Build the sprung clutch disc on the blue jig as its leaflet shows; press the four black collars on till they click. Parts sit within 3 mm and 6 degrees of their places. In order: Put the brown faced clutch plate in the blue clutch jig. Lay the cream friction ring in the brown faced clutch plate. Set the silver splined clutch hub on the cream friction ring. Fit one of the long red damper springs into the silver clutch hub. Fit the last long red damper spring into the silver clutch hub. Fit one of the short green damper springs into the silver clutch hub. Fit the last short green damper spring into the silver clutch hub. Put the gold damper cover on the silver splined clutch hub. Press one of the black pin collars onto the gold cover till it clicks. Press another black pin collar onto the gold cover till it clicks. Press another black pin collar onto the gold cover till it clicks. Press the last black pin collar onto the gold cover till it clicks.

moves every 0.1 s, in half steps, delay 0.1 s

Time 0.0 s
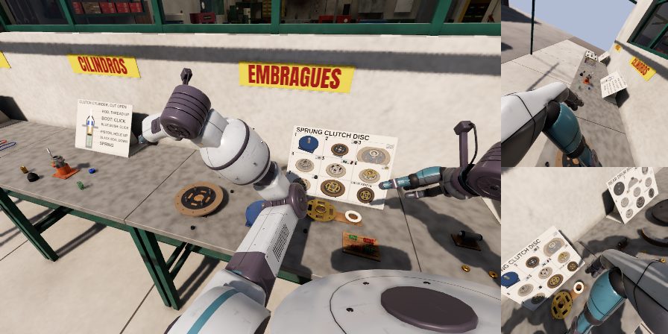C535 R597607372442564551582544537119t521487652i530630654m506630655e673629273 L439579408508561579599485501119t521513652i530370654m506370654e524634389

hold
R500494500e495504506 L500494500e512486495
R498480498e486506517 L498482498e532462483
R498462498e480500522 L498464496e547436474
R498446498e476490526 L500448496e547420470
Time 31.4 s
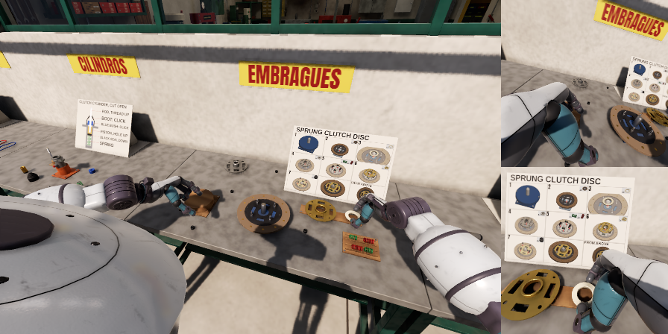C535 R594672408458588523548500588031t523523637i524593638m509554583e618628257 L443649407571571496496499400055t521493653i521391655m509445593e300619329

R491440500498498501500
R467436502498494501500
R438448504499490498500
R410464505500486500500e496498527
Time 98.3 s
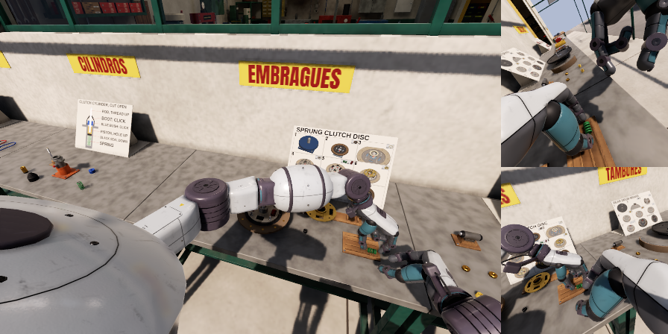C535 R588647341459570558582501557015t521533653i523583655m509554593e604615179 L598671371497600491405500532018t521469653i523415654m509446593e466613366

hold
Lt500497500i500501500
Lt500494500i500504500
Li501507500
Lt500494500i501510501
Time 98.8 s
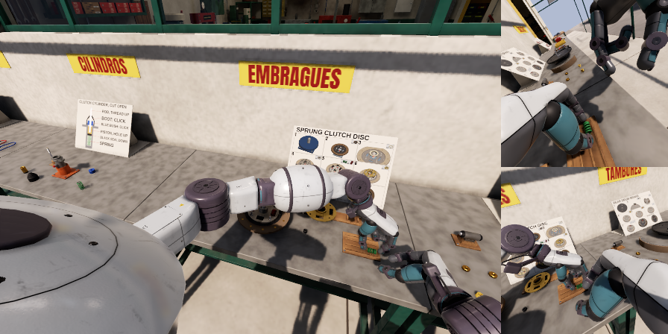C535 R588647341459570558582501557015t521533653i523583655m509554593e604615179 L598671371497600492405500532015t521467654i523417655m509446593e466613366

Lt500494499i500504500
Lt500499500i500501500
L500504500t500495499i500502499m500500499
Lt501493498i501506498m500500496
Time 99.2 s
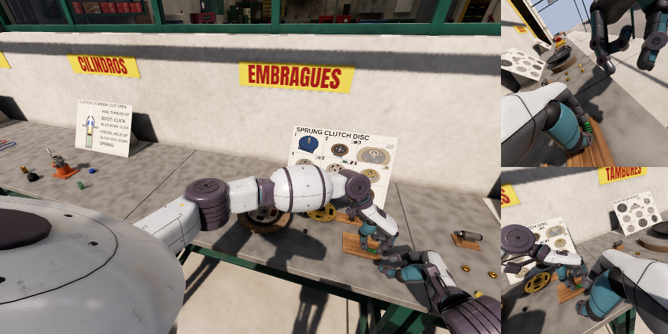C535 R588647340459570558582501557015t521533653i523583655m509554593e604615179 L598671371497600492405500532011t521465654i523421655m509446593e466613366

hold
Lt501492498i501507498m500500496
Li501506499m500500496
Lm500500496
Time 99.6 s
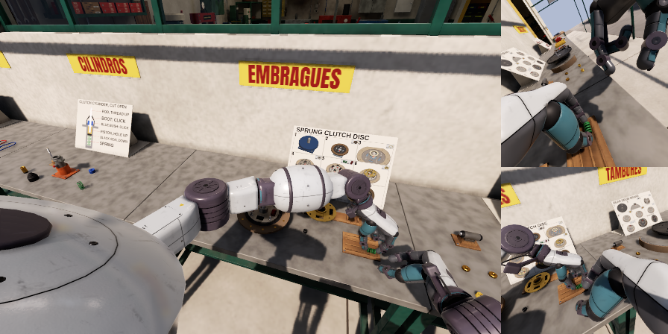C535 R588647341459570558582501557015t521533653i523583655m509554593e604615179 L598671371497600492405500532010t521464653i523422655m509446588e465613366

Lm500500496
hold
L500498500m500500496
L500488500
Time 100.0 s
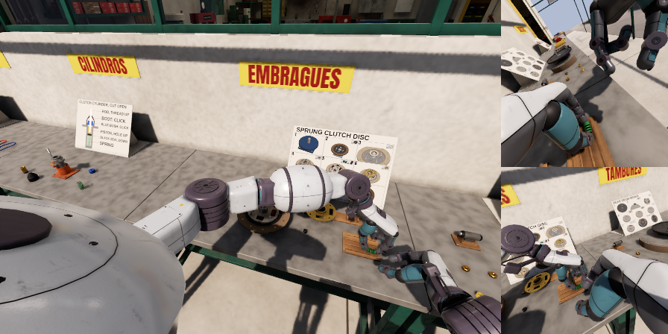C535 R588647340459570558582501557015t521533653i523583655m509554593e604615179 L598671371497600492405500532010t521464653i524422655m509446584e465613366

L500470500
L498448501e498464508
L480440504503500501500e476460520
L449446514508500498500e440462541
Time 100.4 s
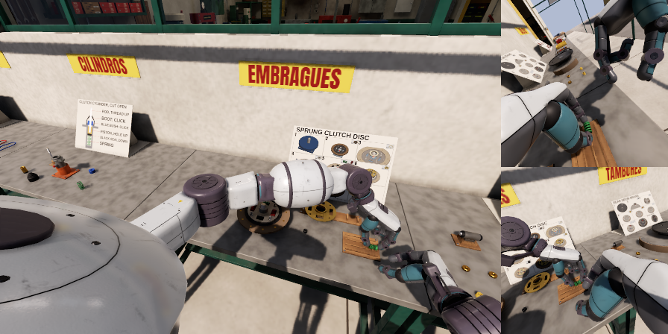C535 R588647341459570558582501557015t521533653i523583655m509554593e604615179 L597664371497600492405500532010t521464653i524422655m509446581e465610367

L420462525512500496500e409472554
L402476533513502495500e387476556
L394486532513502495500e384480551
L392490531513502495500e379484545
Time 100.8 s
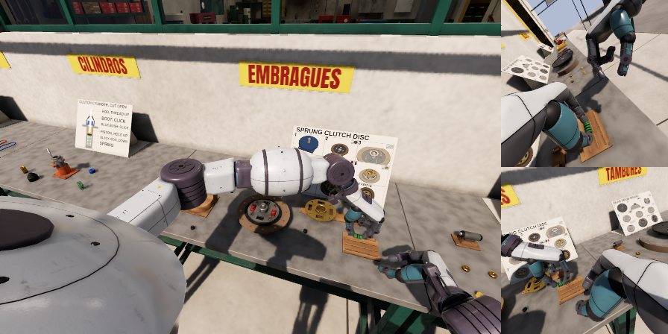C535 R588647341459570558582501557015t521533653i523583655m509554593e604615179 L581657376500600501405499532010t521464653i524422655m509446581e449603377

L392490531513500495500e377486537
L392492531513500495500e382486530
L392492531515502494500e381484523
L392492531516502496500e384486517
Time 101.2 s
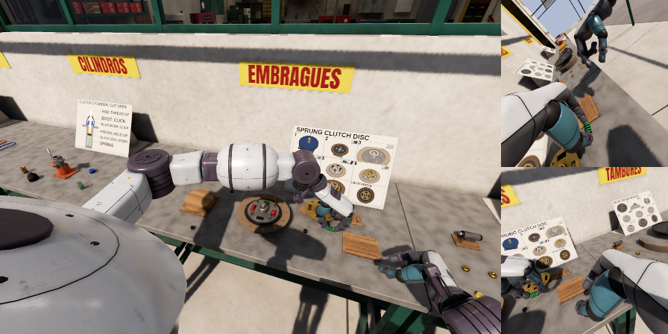C535 R588647340459570558582501557015t521533653i523583655m509554593e604615179 L560655383504599511405500532010t521464653i524422655m509446581e424599384

L392492531514502497500e383488511
L394492530514500497500e389490505
L393492533513500495500e384492499
L394492532513500495500e385492494
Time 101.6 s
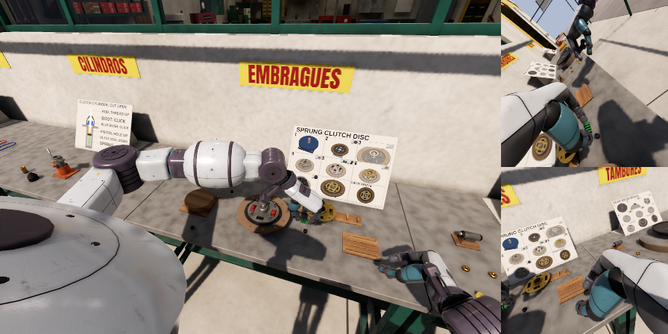C535 R588647341459570558582501557015t521533653i523583655m509554593e604615179 L539654389508597522405500533010t521464653i524422655m509446581e401597387

L393490533514502497500e387492488
L394492530516502496500e389496483
L396492531516500496500e390498477
L398496530513500495500e394500473
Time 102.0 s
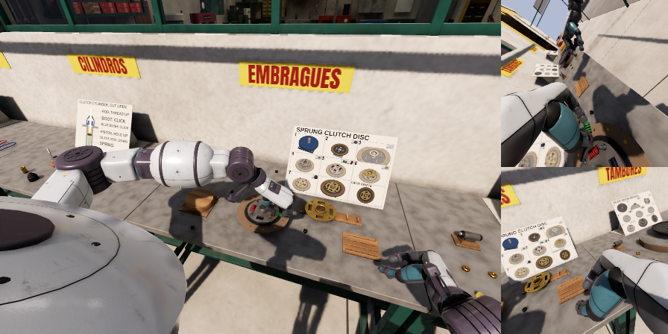C535 R588647341459570558582501557015t521533653i523583655m509554593e604615179 L517652396512594533406500534010t521464653i524422655m509446581e377596385

L418508524510500497500
L447526515506500499500
L477536508
L495538503
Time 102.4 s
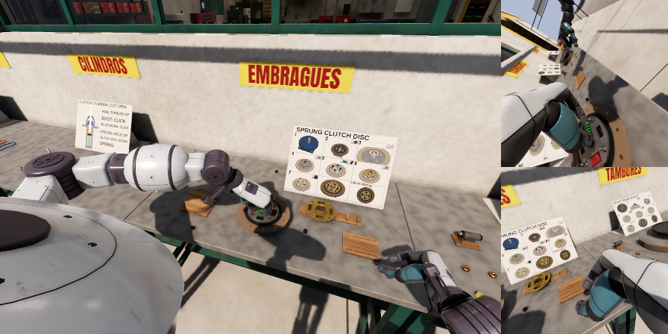C535 R588647340459570558582501557015t521533653i523583655m509554593e604615179 L503654400514591539406500534010t521464653i524422655m509446581e360597380

L500528500
hold
L500502500
hold
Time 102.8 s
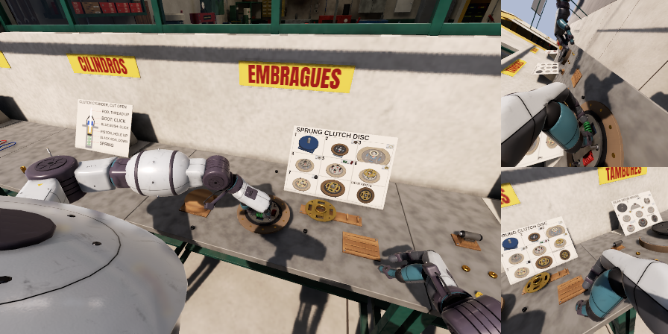C535 R588647341459570558582501557015t521533653i523583655m509554593e604615179 L502659401514591539406500533010t521464653i524422655m509446581e359600379

hold
hold
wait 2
L500508500
L500514500
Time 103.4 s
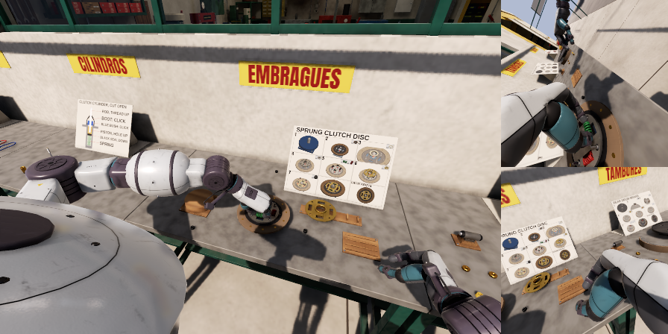C535 R588647341459570558582501557015t521533653i523583655m509554593e604615179 L502659401514591539406500533010t521464653i524422655m509446581e359600380

L500518500
L500514500
hold
hold
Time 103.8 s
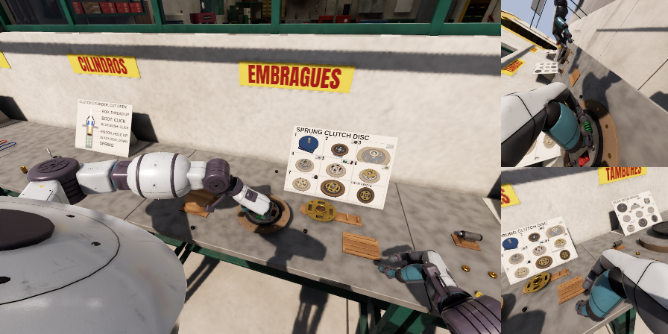C535 R588647341459570558582501557015t521533653i523583655m509554593e604615179 L502661401514591539406500533010t521464653i524422655m509446581e359602380

Lt501495499i501505498m500499500
L500502500500502500500t500498500i500502500
Lt500501500i500499500m500501500
Lm500501500
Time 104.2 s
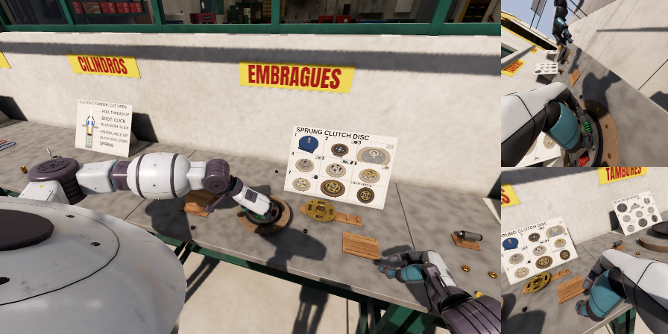C535 R588647341459570558582501557015t521533653i523583655m509554593e604615179 L502662401514591539406500534011t521465653i523422655m509445581e359602379

Lt500501500i500499500
Li500498500
Lt500502500i500497500
Li500496500
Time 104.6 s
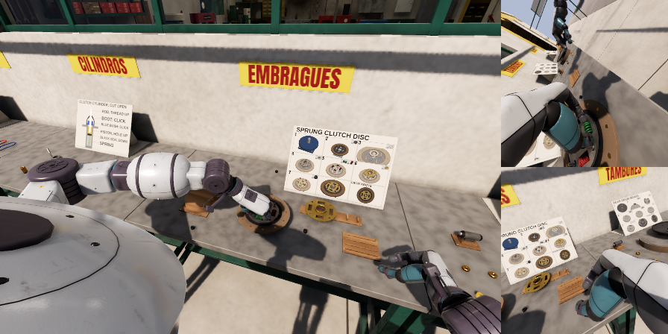C535 R588647341459570558582501557015t521533653i523583655m509554593e604615179 L502662401514591539406500534012t521466653i523421655m509446581e359602379

hold
Li499496501
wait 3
Li500499500
hold
L499498498t501501500
L500494496
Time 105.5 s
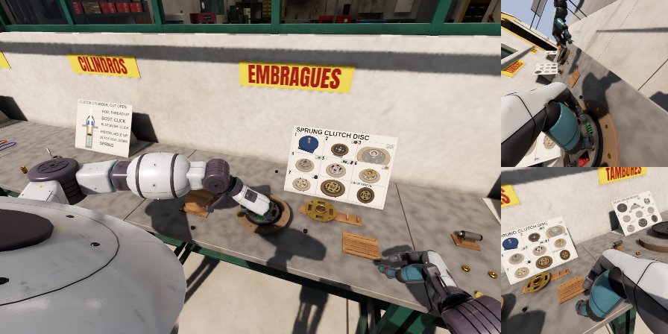C535 R588647340459570558582501557015t521533653i523583655m509554593e604615179 L502662400514591539406500534015t521467653i523417655m509446581e359602379

Li501500500
Li500500499m500500503
Lt500499500m500500507
Li500501500m500500508
